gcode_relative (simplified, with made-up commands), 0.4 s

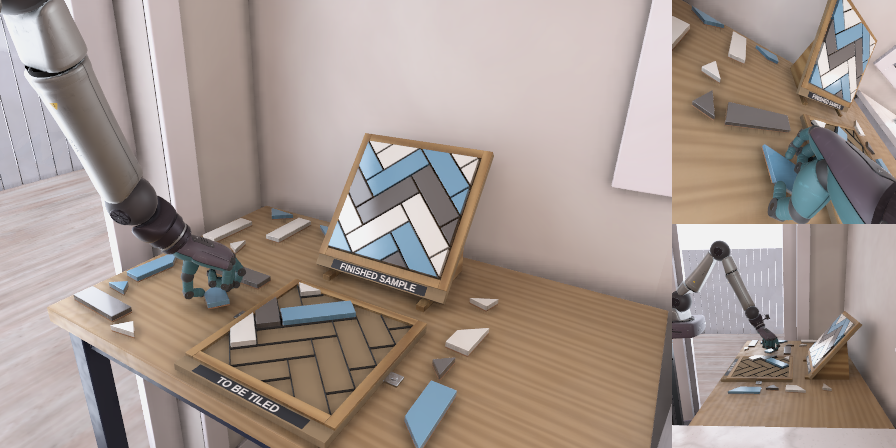R 536 -99 12, 0 0 -100, 74 -67 0, 21, tips 17 22 107, 17 70 108, 7 44 67, -10 40 59, -21 39 54. Base. Camera -106 -632 501, 84 38 -40, 41 -91 0

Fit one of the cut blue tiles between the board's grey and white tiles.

G91 G1 X5.3 Y-20.5 Z26.0 A-0.1 B0.1 C-1.7 S5.9
M100 (middle) 0.0 0.0 -3.2
M100 (ring) 0.1 0.9 -1.3
M100 (little) -0.4 1.1 -2.3
